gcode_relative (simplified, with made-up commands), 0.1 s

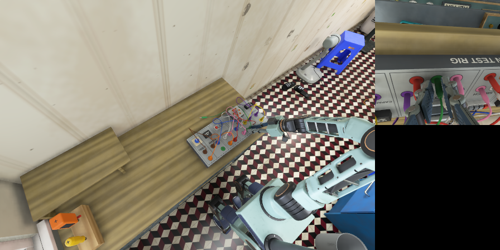R 373 -209 67, 54 22 -82, -37 93 1, 18. Base. Camera 248 396 952, 36 -30 -88, -58 -81 4

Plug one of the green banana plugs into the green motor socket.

G91 G1 X0.0 Y0.0 Z0.0 A0.0 B0.0 C0.0 S26.1
